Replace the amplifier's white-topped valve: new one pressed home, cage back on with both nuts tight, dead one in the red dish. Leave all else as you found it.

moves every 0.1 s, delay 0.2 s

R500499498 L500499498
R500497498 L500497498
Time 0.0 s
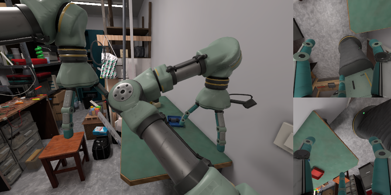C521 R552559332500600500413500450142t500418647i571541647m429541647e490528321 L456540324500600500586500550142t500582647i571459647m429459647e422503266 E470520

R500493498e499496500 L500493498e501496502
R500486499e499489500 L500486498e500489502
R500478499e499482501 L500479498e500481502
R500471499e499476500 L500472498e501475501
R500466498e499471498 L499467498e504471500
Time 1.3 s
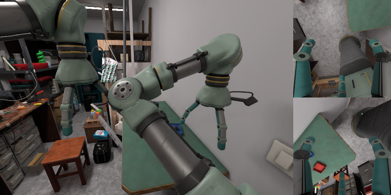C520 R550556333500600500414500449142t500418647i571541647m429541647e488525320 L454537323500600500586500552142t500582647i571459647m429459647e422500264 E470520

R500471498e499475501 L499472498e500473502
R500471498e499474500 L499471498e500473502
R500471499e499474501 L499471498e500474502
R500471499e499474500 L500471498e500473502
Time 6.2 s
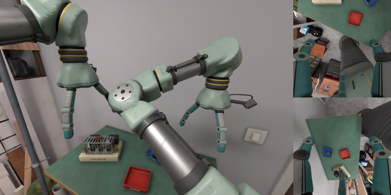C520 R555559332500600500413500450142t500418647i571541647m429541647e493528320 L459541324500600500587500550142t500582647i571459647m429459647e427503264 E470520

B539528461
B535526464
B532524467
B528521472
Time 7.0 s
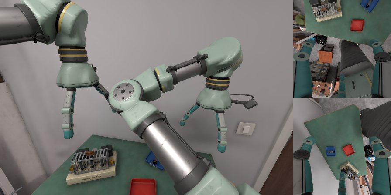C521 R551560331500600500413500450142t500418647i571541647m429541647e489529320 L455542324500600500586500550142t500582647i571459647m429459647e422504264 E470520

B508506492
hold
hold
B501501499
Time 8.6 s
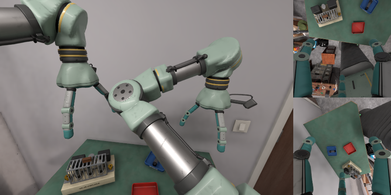C520 R550560335500600500413500451142t500418647i571541647m429541647e488529324 L454542328500600500587500550142t500582647i571459647m429459647e420504270 E470520

B509507491
B509507491
B509507491
B509507490
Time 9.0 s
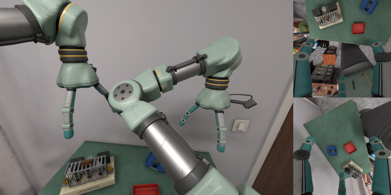C521 R549558331500600500414500449142t500418647i571541647m429541647e487527319 L453540322500600500586500551142t500582647i571459647m429459647e421502263 E470520

B509507490
B509507491
B509507491
B509507491
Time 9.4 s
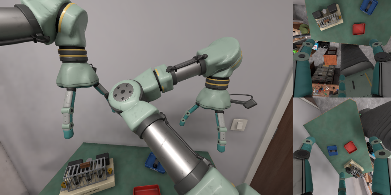C520 R550560330500600500413500451142t500418647i571541647m429541647e487529320 L454542323500600500587500550142t500582647i571459647m429459647e419504265 E470520

B509506491
B508506492
B508506492
B507506492
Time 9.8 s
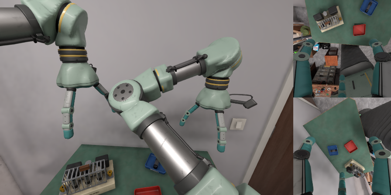C520 R552559333500600500414500449142t500418647i571541647m429541647e490528321 L456540324500600500586500551142t500582647i571459647m429459647e423503265 E470520

B507505493
B506505494
B506505494
B505504495
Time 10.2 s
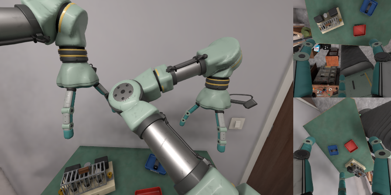C521 R552560332500600500414500450142t500418647i571541647m429541647e490529320 L456542323500600500586500551142t500582647i571459647m429459647e423504265 E470520

B504503496
B503502497
B503502497
hold
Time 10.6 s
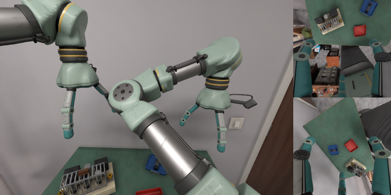C521 R550558329500600500414500449142t500418647i571541647m429541647e487527318 L454540320500600500586500552142t500582647i571459647m429459647e420502262 E470520

B501501499
hold
hold
hold
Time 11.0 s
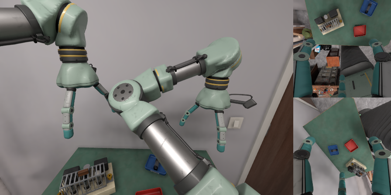C521 R549558330500600500414500449142t500418647i571541647m429541647e487527318 L454539320500600500586500552142t500582647i571459647m429459647e420502262 E470520

hold
B499495504
B497489509
B498490509
hold
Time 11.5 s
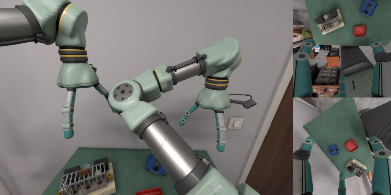C521 R549558330500600500414500448142t500418647i571541647m429541647e487527318 L453540320500600500585500552142t500582647i571459647m429459647e421502262 E470520

B500498501
R500501504 L499501504 B500497502
L500501504
hold
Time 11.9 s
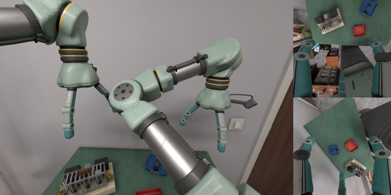C520 R553559331500600500414500449142t500418647i571541647m429541647e491528321 L458541322500600500586500551142t500582647i571459647m429459647e424503266 E470520

hold
hold
hold
hold
hold
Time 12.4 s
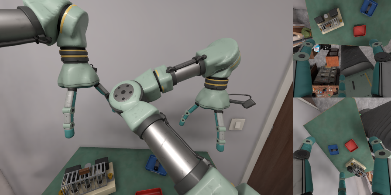C520 R553559332500600500414500449142t500418647i571541647m429541647e492529322 L457541323500600500586500551142t500582647i571459647m429459647e425504267 E470520

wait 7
E504506
E521527
E547558
E571588
E583602
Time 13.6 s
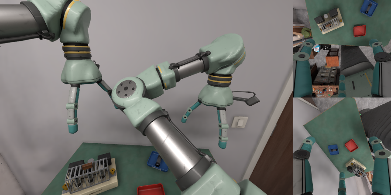C521 R551562336500600500413500451142t500418647i571541647m429541647e489532328 L455543330500600500587500549142t500582647i571459647m429459647e421506275 E472523

E577595
E555568
hold
hold
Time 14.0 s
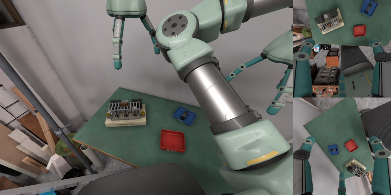C542 R583552315500600500402500479142t500418647i571541647m429541647e521522325 L489534336500600500598500522142t500582647i571459647m429459647e441497293 E490545

hold
hold
hold
hold
Rt500502500i498499500m502499500 L501503502500498500500t500497500i498501500m502501500
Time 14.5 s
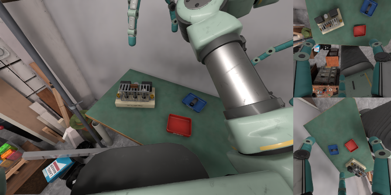C550 R593551308500600500401500489142t500418647i571541647m429541647e533521324 L502533339500600500599500512142t500582647i571459647m429459647e450495300 E494550

Rt500511500i491495500m509495500 L497508504500495499500t500489500i490506500m510506500
Rt500512500i490494500m510494500 L490517507500489498500t500488500i490506500m510506500
Rt500510500i491495500m509495500 L484525510500485497500t500490500i490505500m510505500
Rt500507499i491495499m509495499 L479530512500481496500t500493500i491505500m509505500
Rt500506500i491495500m509495500 L477533513500480495500t500495500i490506500m510506500
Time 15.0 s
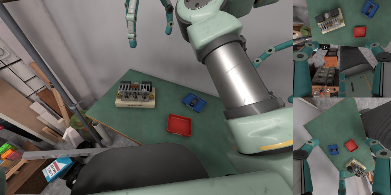C550 R593551308500600500401500489126t500429647i561535647m439535647e533521324 L500536340502600500598498518126t500571647i561465647m439465647e447497301 E494550

Rt500505500i491495500m509495500 L476534514499478495500t500495500i491506500m509506500
Rt500506500i490494500m510494500 L476535514499478495500t500494500i491506500m509506500
Rt500507500i490494500m510494500 L475535514499478495500t500493500i490506500m510506500
Rt500508500i490494500m510494500 L475535513499479495500t500492500i490505500m510505500
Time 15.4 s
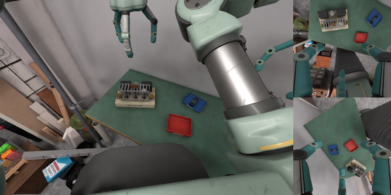C550 R593551308500600500401500489105t500437647i551530647m449530647e533521324 L492546344507600501592493540104t500563647i550471647m450471647e435505306 E494550

Rt500508500i490494500m510494500 L475535513498479494500t500492500i490506500m510505500
Rt500508500i490494500m510494500 L475535514498479494500t500491500i490506500m510506500
Rt500508500i490494500m510494500 L475535514497478494500t500492500i490506500m510506500
Rt500509500i489494500m511494500 L475535514497478495500t500491500i489506500m511506500
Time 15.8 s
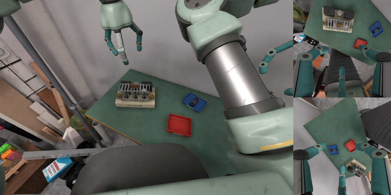C550 R593551308500600500401500489080t500446647i539522647m461522647e533521324 L483557348513599502579488560080t500554647i539478647m461477647e423515308 E494550

Rt500512500i495497500m505497500 L475535513497478495500t500488500i495503500m505503500
Rt500512500i495497500m505497500 L475535513497479495500t500488500i495503500m505503500
Rt500512500i497498500m503498500 L475535513497479495500t500487500
Rt500504499i493496498m507496498 L475535514496479495500t500495499i491505498m509505498
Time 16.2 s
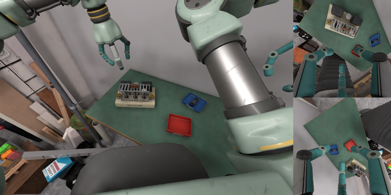C550 R593551308500600500401500489056t500459647i529517647m471517647e533521324 L474569352519598503562486577056t500541647i529484647m471483647e412525308 E494550

Rt500517494i477487489m523487489 L475535514496479494500t500483494i476513489m524514489
Rt500505499i495497498m505497498 L475535514496479494500t500497500i500499500m499500500
Rt500516495i485491493m515491493 L475535513495479494500i507496502m493496502e476535491
Rt500495503i513507505m487507505 L475535513495479494500e479536492
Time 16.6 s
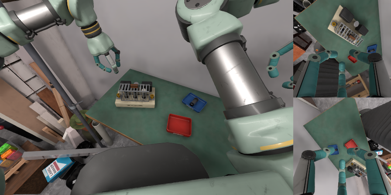C550 R593551308500600500401500489025t500474644i515509642m485509642e533521324 L465580356524597504541486590023t500526644i514492642m486492642e404535307 E494550

L475535513495479494500e480534490
Ri513508505m487508505 L474535514495479494500t500501500
L474536514494479494500
L474535514493479494500
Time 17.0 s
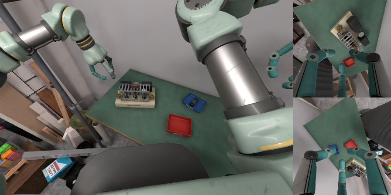C550 R594551308500600500401500489040t500471646i524514646m476514646e533521324 L456593360531595505516489598043t500529647i525485646m475486646e396549304 E494550

L474534514493479494500
L474535514493480494500
L474535514493480494500
L474535513493480494500
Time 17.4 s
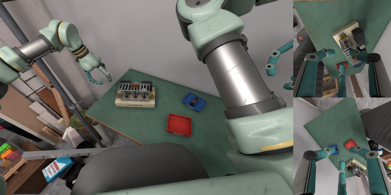C550 R594550308500600500401500489043t500470647i525515646m475515646e533520324 L448602364535593506495496600043t500530647i525485646m474485646e393554302 E494550

L476533513493480495500
L478532512493482495500
L481527510494485496500
L484522508495488496500
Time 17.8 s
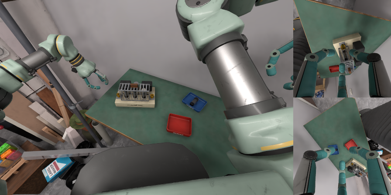C550 R594550308500600500401500489043t500470647i525515646m475515646e533520324 L439613368540591507474505596043t500530647i525485646m474485646e391562299 E494550

L488516507497490497500
L492512506498492498500
L495508504498495499500
L497505503498496499500
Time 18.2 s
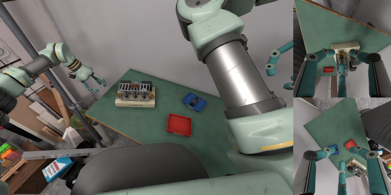C550 R593550308500600500401500489043t500470647i525515646m475515646e533520324 L434620370544590507462511592043t500530647i525485646m474485646e391567299 E494550

hold
hold
L502500501
L502500501
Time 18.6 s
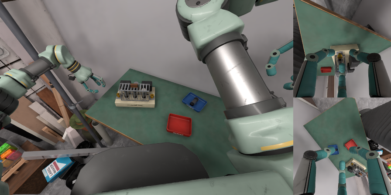C550 R593550308500600500401500489043t500470647i525515646m475515646e533520324 L432622371545589508458513590043t500530647i525485646m474485646e391568298 E494550

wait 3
R504500500499501500500
R505499499499503499500
R508497497498505498500
R510495494497508496500
R513494492496510495500
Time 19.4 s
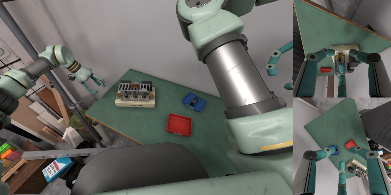C550 R594550307501600500400501490043t500470647i525515646m475515646e533520324 L432622371545589508458513590043t500530647i525485646m474485646e391568299 E494550

R514492489496513493500
R516490487495516492500
R517487485494519490500
R517485483493521488500
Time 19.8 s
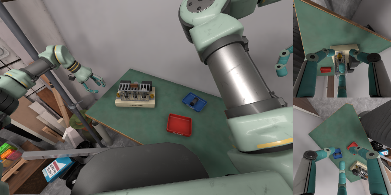C550 R598547304508600495400508504043t500470647i525515646m475515646e536523326 L432622371545589508458513590043t500530647i525485646m474485646e391568299 E494550

R517482481493523486500
R516480479492526484500
R514477477492528483500
R511475476491530480500
